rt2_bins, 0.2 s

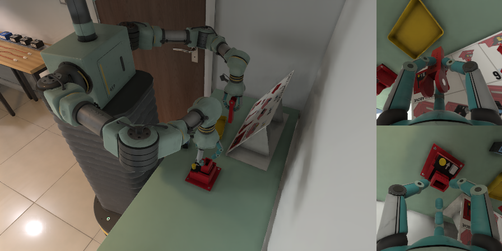R 490 -85 134, 0 0 -100, 14 99 0, 47, tips 0 -32 147, 27 16 146, -27 16 146. L 529 246 135, 0 0 -100, 14 99 0, 16, tips 0 15 146, 14 -8 147, -15 -7 147. Base. Camera 639 -656 860, -26 68 -69, 94 33 -3

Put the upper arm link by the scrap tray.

0 128 128 128 128 128 128 169 128 128 128 128 128 128 128 128 128 131 157 118 128 128 128 253 128 128 128 128 128 128 128 128 128 128 128 128
